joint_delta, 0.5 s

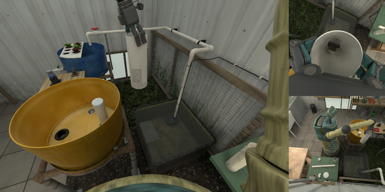R joints 145 13 46 83 131 89 -61, 769 -73 1316, 7 -29 -95, -97 -26 1, 107. Torso joints 639. Base. Head -9 41. Camera 134 -13 1495, 74 -11 -66, -15 -99 0

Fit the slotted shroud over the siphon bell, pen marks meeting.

R501502500502500499500492 B500500627 E500500
